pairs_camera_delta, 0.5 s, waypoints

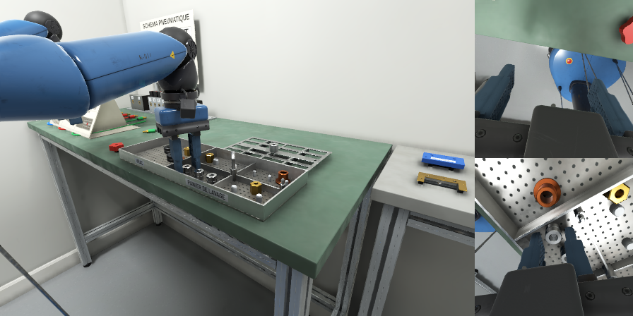R -108 13 510, 2 93 36, 86 -21 47, 28. L -476 -114 671, 2 93 36, 77 21 -60, 94. Base. Camera 224, -2 -93 -36

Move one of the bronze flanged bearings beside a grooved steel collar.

R: position x=+0 y=-9 z=-3 grip=-1 | L: position x=+0 y=+0 z=+0 rotation rx=-0.1 ry=+0.0 rz=+0.0 | base forward=+0 left=+0 turn_left=+0.0
